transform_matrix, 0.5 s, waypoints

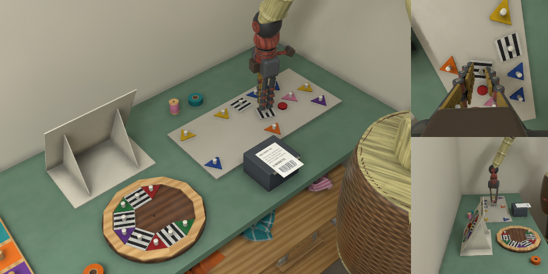R 568 -226 65, 0 1 -100, 84 -55 -1, 24. Camera -23 866 1066, 44 -58 -68, -82 -57 -5
matrix: 0.547 0.837 0.001 0.568 0.837 -0.547 0.014 -0.226 0.013 -0.007 -1.000 0.065; gripper: 0.024

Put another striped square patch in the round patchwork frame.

matrix: 0.547 0.837 0.002 0.567 0.837 -0.547 0.001 -0.235 0.002 0.001 -1.000 0.063
